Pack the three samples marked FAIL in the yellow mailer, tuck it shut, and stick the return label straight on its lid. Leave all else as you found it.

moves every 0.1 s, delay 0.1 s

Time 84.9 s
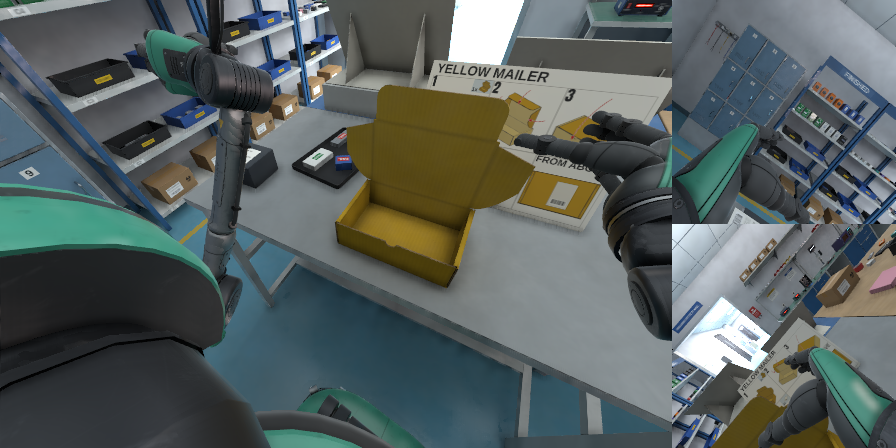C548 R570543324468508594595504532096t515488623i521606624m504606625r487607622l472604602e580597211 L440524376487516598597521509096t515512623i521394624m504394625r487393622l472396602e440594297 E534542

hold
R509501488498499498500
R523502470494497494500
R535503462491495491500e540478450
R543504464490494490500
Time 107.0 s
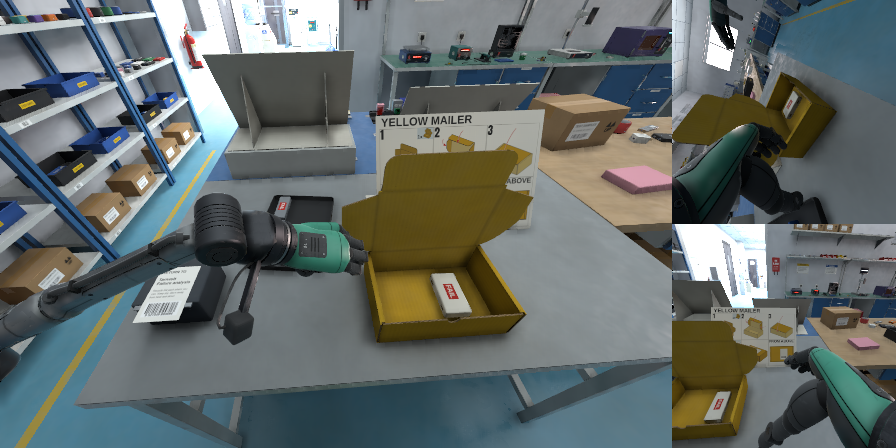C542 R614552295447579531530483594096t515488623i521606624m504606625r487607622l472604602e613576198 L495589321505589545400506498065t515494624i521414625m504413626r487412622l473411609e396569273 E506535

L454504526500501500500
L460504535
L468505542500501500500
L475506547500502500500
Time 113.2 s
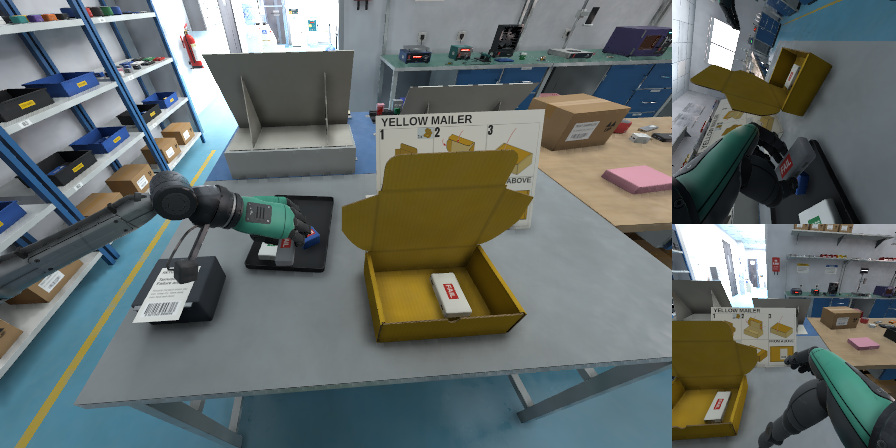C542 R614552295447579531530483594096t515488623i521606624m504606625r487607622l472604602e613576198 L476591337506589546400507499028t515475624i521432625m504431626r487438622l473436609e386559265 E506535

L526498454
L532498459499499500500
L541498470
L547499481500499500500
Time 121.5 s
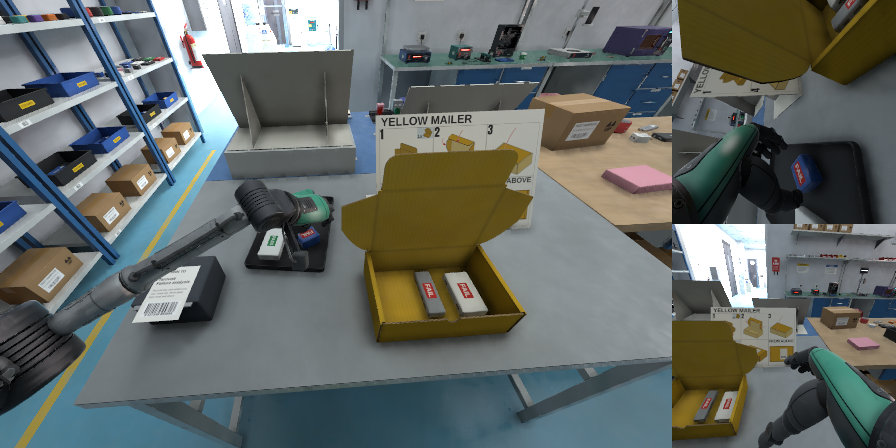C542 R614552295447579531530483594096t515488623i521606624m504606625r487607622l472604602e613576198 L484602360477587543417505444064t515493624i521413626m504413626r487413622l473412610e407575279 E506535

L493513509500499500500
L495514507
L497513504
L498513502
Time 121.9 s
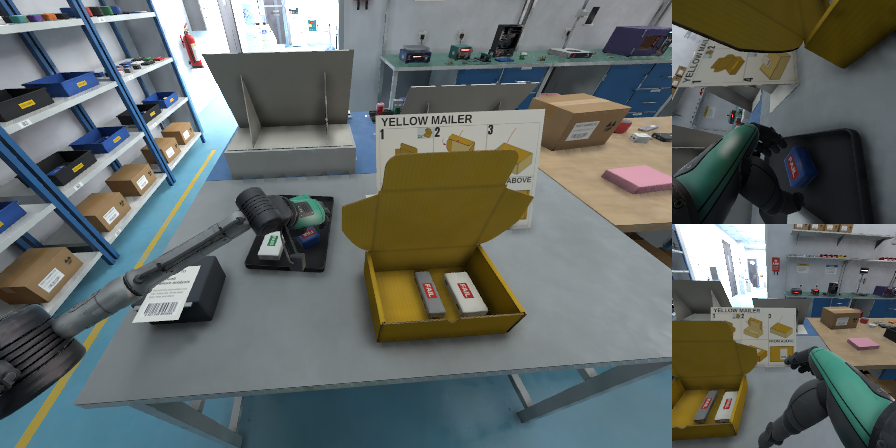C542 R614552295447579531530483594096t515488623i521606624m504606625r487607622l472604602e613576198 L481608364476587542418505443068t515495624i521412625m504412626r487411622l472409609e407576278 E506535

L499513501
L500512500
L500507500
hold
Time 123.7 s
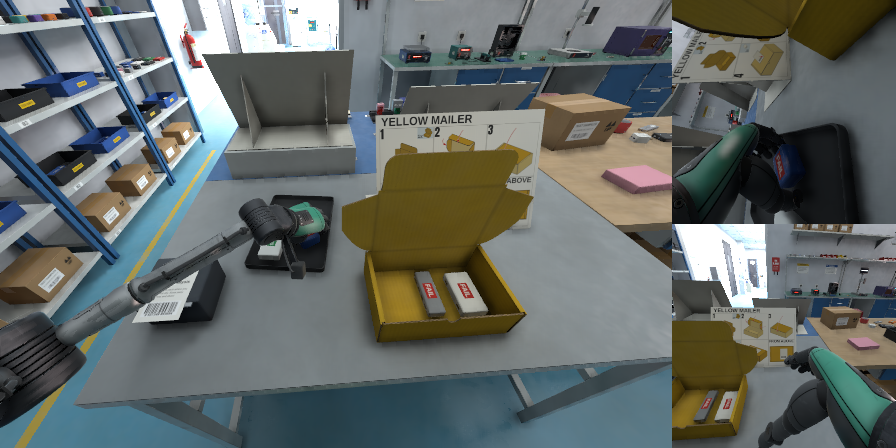C542 R614552295447579531530483594096t515488623i521606624m504606625r487607622l472604602e613576198 L481613364477587543418505443060t515490624i521415625m504416626r487415622l472416610e407578277 E506535

Lt500496500i500505500m500506500r500505500l500503500
Lt499496500i500505500m500506500r500505500l500503500
Lt499496500i500505500m500506500r500505500l500503500
Lt500501500i500505500m500501500r500505500l500503500
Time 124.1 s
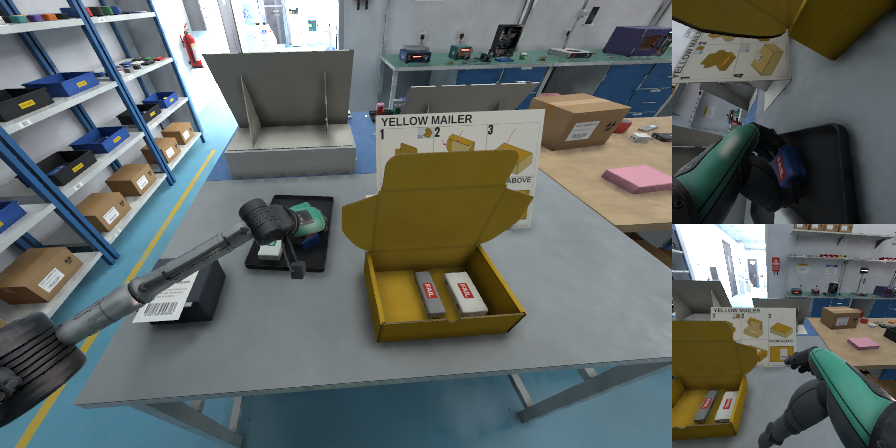C542 R614552295447579531530483594096t515488623i521606624m504606625r487607622l472604602e613576198 L481613364477587543418505443049t515486624i521421626m504422626r487421622l472420610e407578277 E506535

Li500502500m500500499r500505500l500503500
Lt501490499i500504499m500503499r500505500l500506500
Lt501478497i500508499m500506499r500503500
Lt502471494i500512498m500508498r500503499
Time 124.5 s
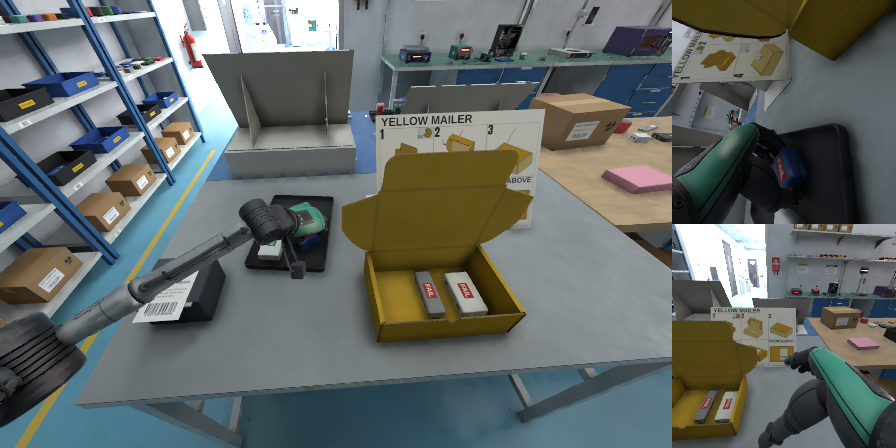C542 R614552295447579531530483594096t515488623i521606624m504606625r487607622l472604602e613576198 L481613364476587543418505443048t515487624i521424625m504424625r487427622l472424610e407578277 E506535

Lt501473494r501504499
Lt501473494i499515497m500510497l500502500
hold
hold
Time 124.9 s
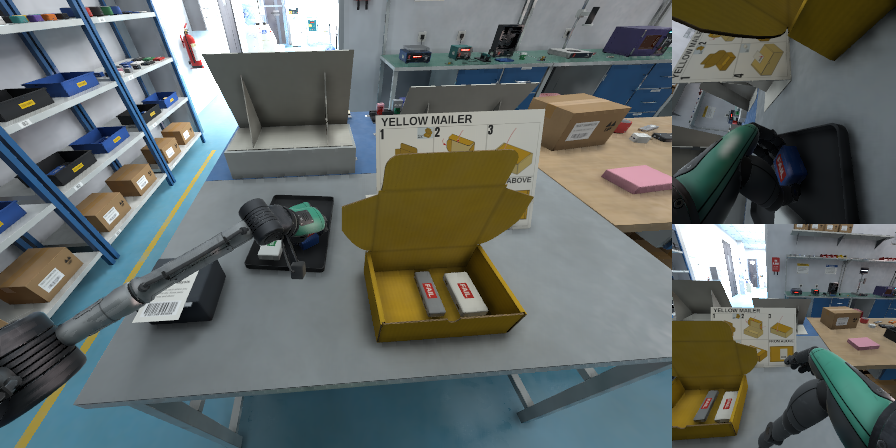C542 R614552295447579531530483594096t515488623i521606624m504606625r487607622l472604602e613576198 L481613364476587543418505443045t516484624i521424625m504424625r487427622l472428610e407578277 E506535

L500491500
L500479500
L499463500
L500452498
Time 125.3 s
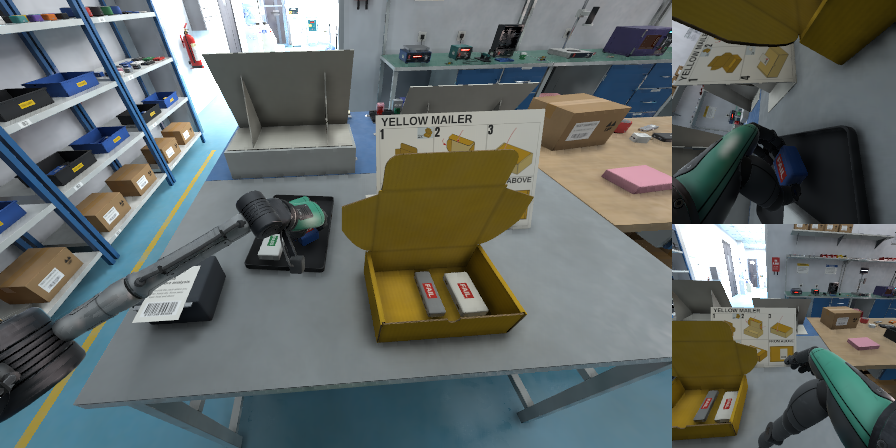C542 R614552295447579531530483594096t515488623i521606624m504606625r487607622l472604602e613576198 L481607364477587543418505443045t516484624i521424625m504424625r487428622l472429610e407576277 E506535

L501450491
L501455481
L502473465
L504490452
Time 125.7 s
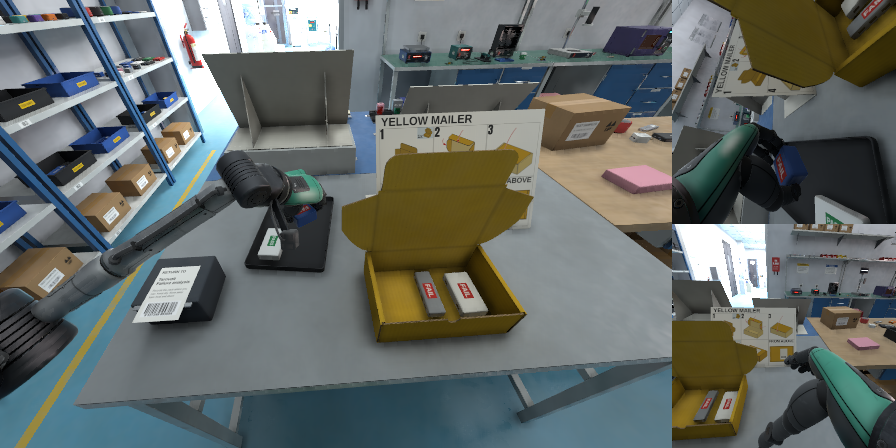C542 R614552295447579531530483594096t515488623i521606624m504606625r487607622l472604602e613576198 L481587358477587543418506444044t516484624i521424625m504424625r487428622l472429610e405571281 E506535

L506500447
L508503447e489501487
L516505449t499473494i500514497
L525504454
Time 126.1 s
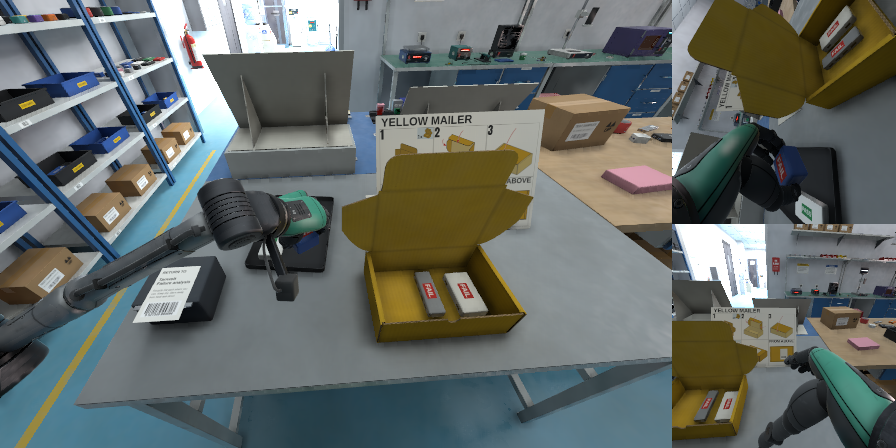C542 R614552295447579531530483594096t515488623i521606624m504606625r487607622l472604602e613576198 L484587336477587543418506444044t516484624i521424625m504424625r487428622l472429610e400572275 E506535

L537505463499501500500
L545504474
L551503485
L553502493
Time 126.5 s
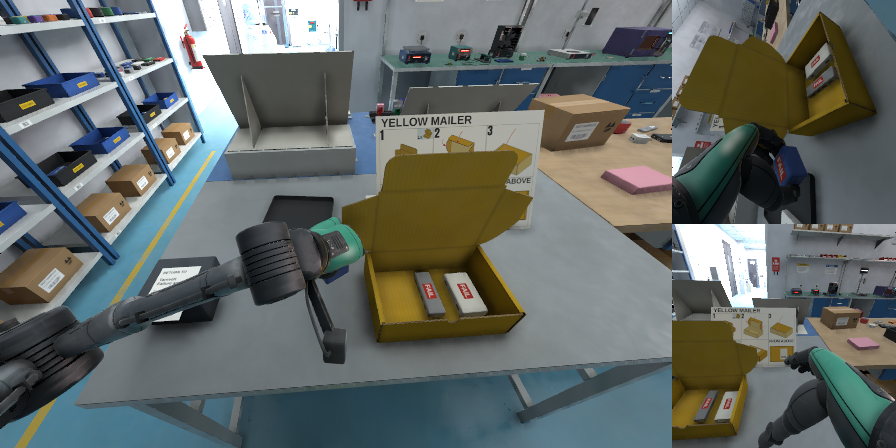C542 R614552295447579531530483594096t515488623i521606624m504606625r487607622l472604602e613576198 L501589322477587543417506444044t515484624i521425625m504424625r487427622l472429610e411578279 E506535

L554502497
L554502499
L554502500
L550502501e545496509
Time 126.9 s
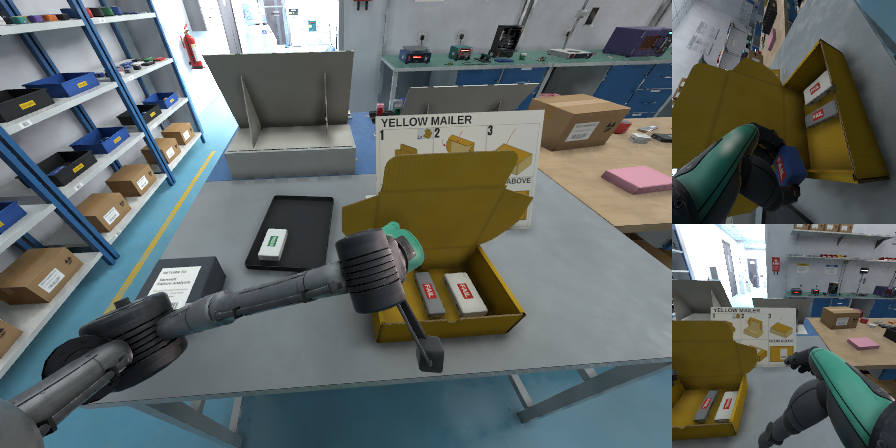C542 R614552295447579531530483594096t515488623i521606624m504606625r487607622l472604602e613576198 L524590321476587543417505444044t515484624i521425625m504424625r487427622l472429610e435582287 E506535

L531501501
L510500500
hold
L498500500500501499500
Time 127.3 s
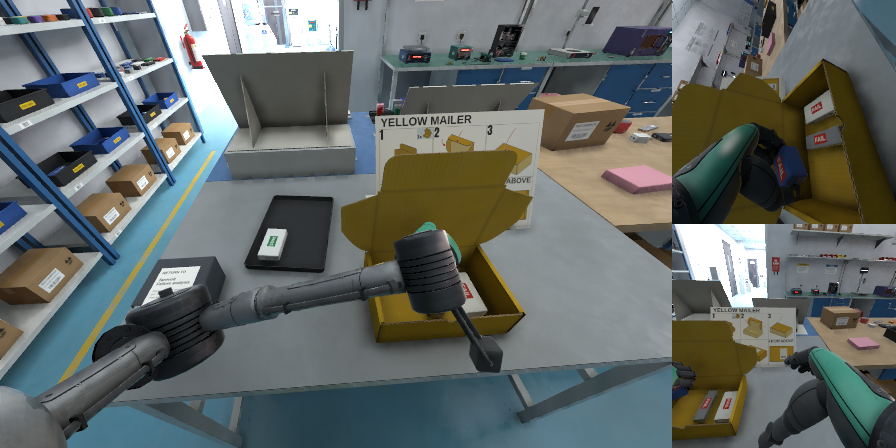C542 R614552295447579531530483594096t515488623i521606624m504606625r487607622l472604602e612576198 L535591321477587543417505444044t515484624i521425625m504424625r487427622l472429610e448581290 E506535

hold
hold
L496512503
L492524505
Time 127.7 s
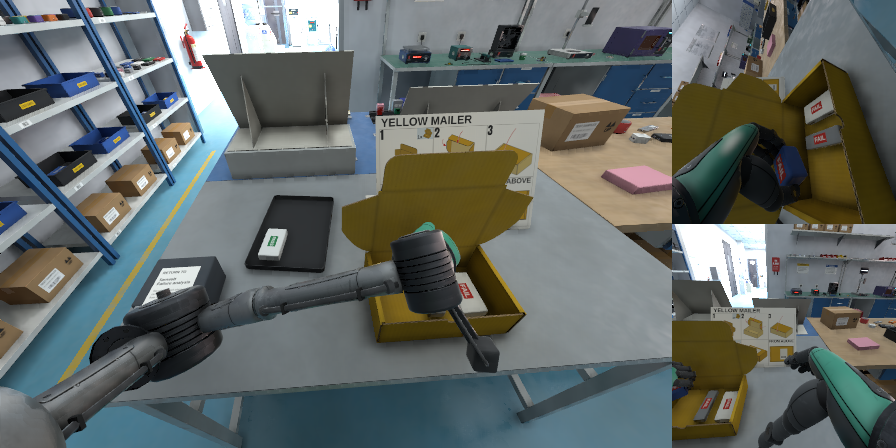C542 R614552295447579531530483594096t515488623i521606624m504606625r487607622l472604602e612576198 L535591322478587543417506445044t515484624i521425625m504424625r487427622l472429610e447581290 E506535

L492532504500499500500t501473494
L497534501
L500533500
L500529499
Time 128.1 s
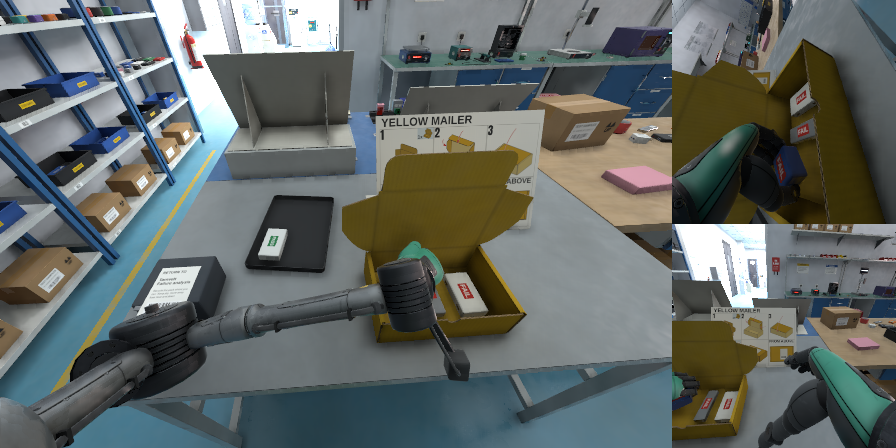C542 R614552295447579531530483594096t515488623i521606624m504606625r487607622l472604602e613576198 L533605323477587543417505444044t515484624i521425625m504424625r487427622l472429610e442585286 E506535

L499521499
L500513500
L500507500
hold
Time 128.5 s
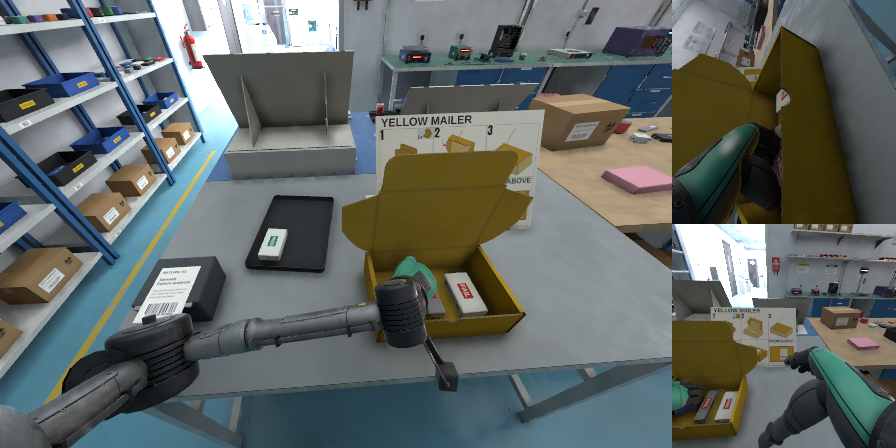C542 R614552295447579531530483594096t515488623i521606624m504606625r487607622l472604602e613576198 L533613323477587543417505444044t515484624i521425625m504424625r487427622l472429610e440588283 E506535

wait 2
Lt501479496i499510498m500508498r500503500
Lt500493499i500503499m500503499r500501500
Lt500501500i500499500m500499500r500499500l500499500
Lt500501500i500499500m500499500l500498500
Lt500501500i500498500m500498500r500498500l500497500
Lt500502500i500498500m500498500r500497500l500497500
Lt500505500i500495500m500495500r501492500l500493500
Lt500507500i500492500m500492500r501487500l500486500
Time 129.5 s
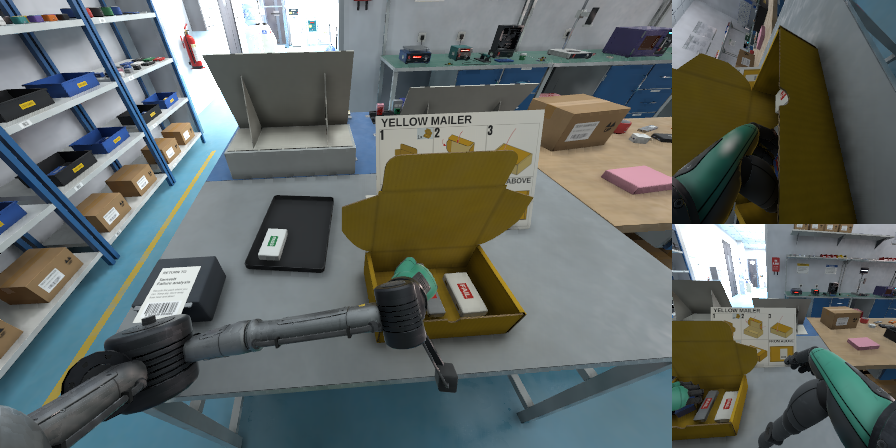C542 R614552295447579531530483594096t515488623i521606624m504606625r487607622l472604602e613576198 L533614323477587543417506444050t514487624i521422625m504422625r487425622l472426610e440588283 E506535

Lt501505500i500494500m500494500r501490500
Lr500495500
Li500499500
Ll500499500
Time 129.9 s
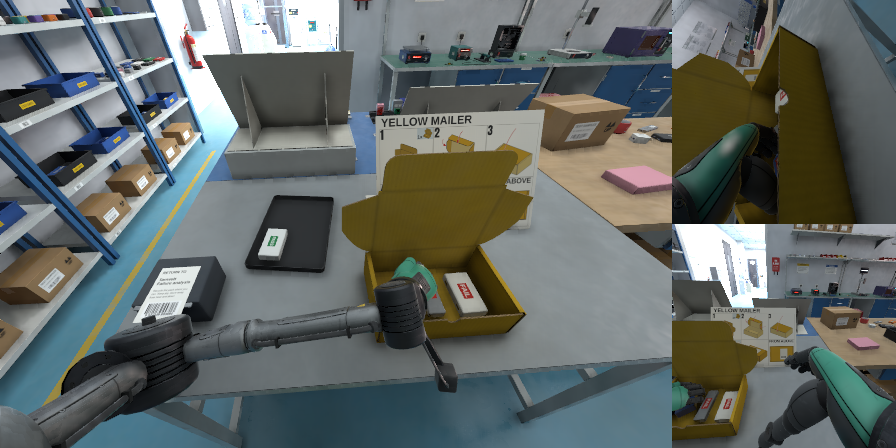C542 R614552295447579531530483594096t515488623i521606624m504606625r487607622l472604602e613576198 L533614323477587543417506444064t515493624i521415625m504414625r488413622l472412610e440588283 E506535

L500498500t500499500r500501500
L500491500e501496505
L501481500e503493508
L503470500
L506460500
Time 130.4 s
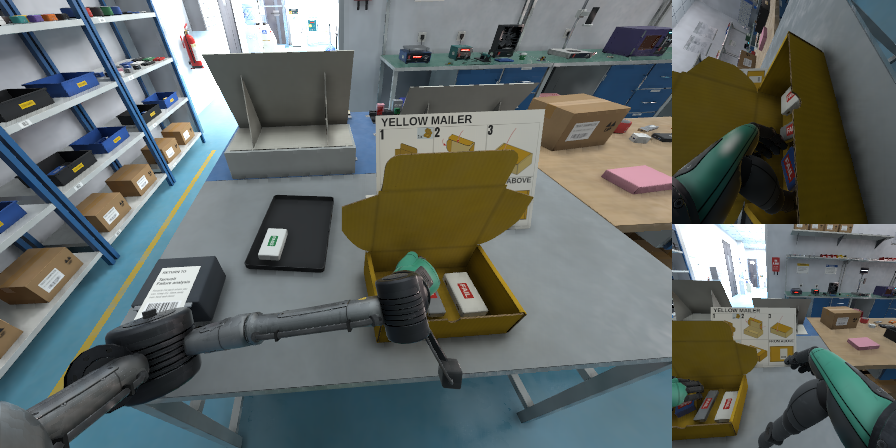C542 R614552295447579531530483594096t515488623i521606624m504606625r487607622l472604602e613576198 L533608323477587543417506444063t515492624i521414625m504414625r488414622l472411609e441586284 E506535

L507455499
L507457499
L504474499
L501491500
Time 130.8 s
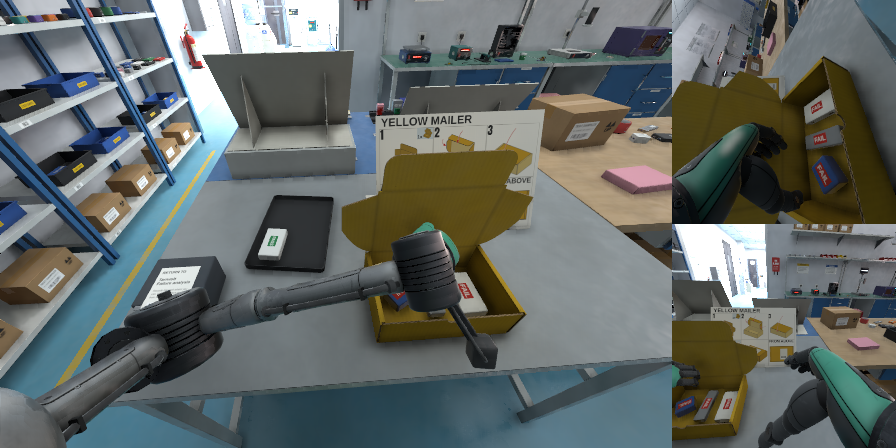C542 R614552295447579531530483594096t515488623i521606624m504606625r487607622l472604602e613576198 L536590322477588543417506444063t515492624i521414625m504414625r488414622l472411609e447581289 E506535

hold
hold
hold
B498497501
B495491503
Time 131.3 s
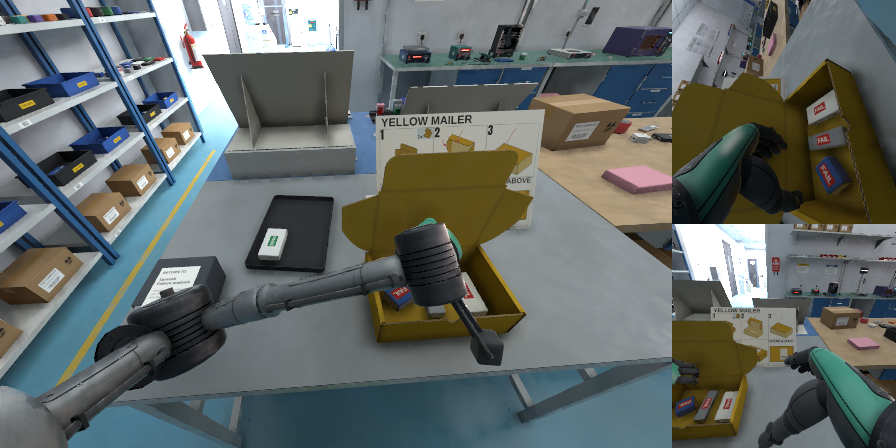C542 R614552295447579531530483594096t515488623i521606624m504606625r487607622l472604602e613576198 L536590323477587543417506444063t515492624i521414625m504414625r488414622l472411609e449581290 E506535

B492485506
B490479509
B487474511
B484469512
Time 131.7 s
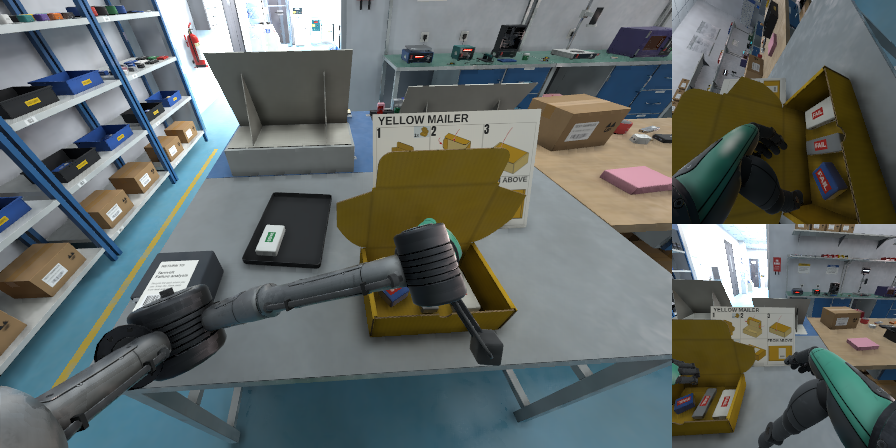C542 R614552295447579531530483594096t515488623i521606624m504606625r487607622l472604602e613576198 L536590323477588543417506444063t515492624i521414625m504414625r488414622l472411609e449581290 E506535

B482465514
B480462515
B479460516
B479458516
